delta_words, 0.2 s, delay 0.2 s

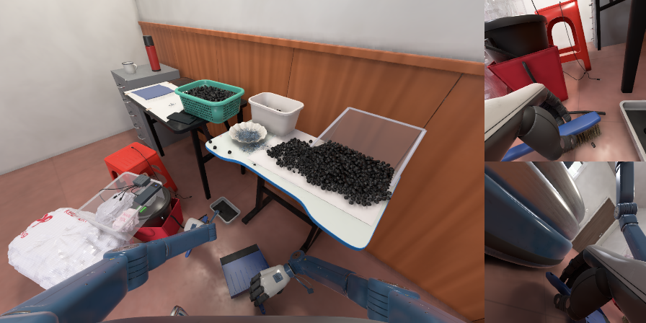R 85 1107 254, -48 85 -20, -75 -52 -40, 26, tips 24 42 176, 30 89 179, 6 88 178, -17 86 172, -40 86 155. L -272 1094 632, 5 93 37, 95 7 -30, 30, tips 21 -37 177, 29 -89 178, 5 -88 178, -18 -87 173, -39 -86 155. Head 0 40. Camera 1159, 0 65 76, 100 0 0

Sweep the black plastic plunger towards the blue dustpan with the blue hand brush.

R up 1 tipaway 0 open 26t498486501i500515499m500515500r500518500l501519500 L right 33 down 1 near 7 cw 4 close 15t499466489i499520493m501508497r501504499l500501500
